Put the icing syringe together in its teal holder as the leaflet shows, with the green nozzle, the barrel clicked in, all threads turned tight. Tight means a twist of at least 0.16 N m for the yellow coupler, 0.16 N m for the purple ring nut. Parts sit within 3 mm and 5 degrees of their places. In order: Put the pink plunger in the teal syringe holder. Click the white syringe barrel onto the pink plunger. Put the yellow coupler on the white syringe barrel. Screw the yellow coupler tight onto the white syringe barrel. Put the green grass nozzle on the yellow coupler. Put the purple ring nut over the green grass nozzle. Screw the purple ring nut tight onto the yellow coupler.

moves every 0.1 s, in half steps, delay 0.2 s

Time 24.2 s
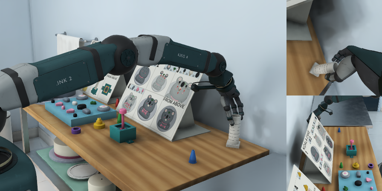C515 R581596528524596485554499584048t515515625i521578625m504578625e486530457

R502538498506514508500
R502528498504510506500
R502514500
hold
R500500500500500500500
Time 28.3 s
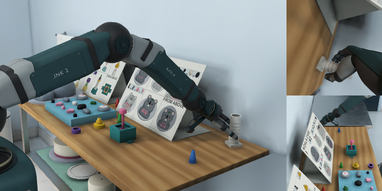C515 R581608528575566491512500599049t515515625i521578626m504579625e483522457

R504494502505514526500
R504494502507518532500
R504496502507522532500
R504496502507522530500
R504496502509522528500
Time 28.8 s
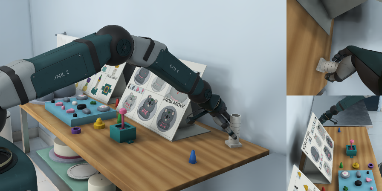C515 R581607528560579486523500597049t516515625i521578626m504579625e483524457

R502498500506514516500
R502498500502506506500
R500500500
hold
hold
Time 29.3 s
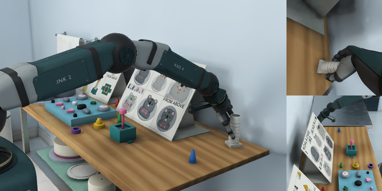C515 R581607528544588484535500594049t516515625i521578626m504579625e485529458

R500498502
R502498504t500506500i500495500m500495500
R502500504
Ri501495500m500495500
Rt500505500i501494500m500495500
Rt499505500i500494500m500495500
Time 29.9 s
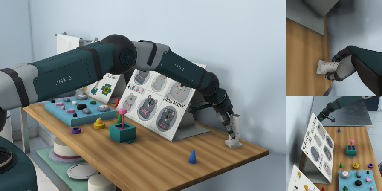C515 R581607529544588484535500594041t516519625i521575626m504575625e485530458

Rt499505500i500494500m500495500
Rt500501500i500499500m500495500
Rt500504499i500497499m500499500
Rt501511497i499494498m500498499
Rt501517496i499490498m500497499
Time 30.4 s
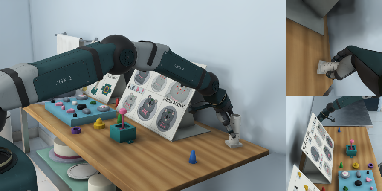C515 R581607529544588484535500594031t515522625i521569626m504569626e485530458

R500498500t501518495i499489497m500495498
R500492500t501517496
R500484500m500494498
R500476500i500489497
R500472500
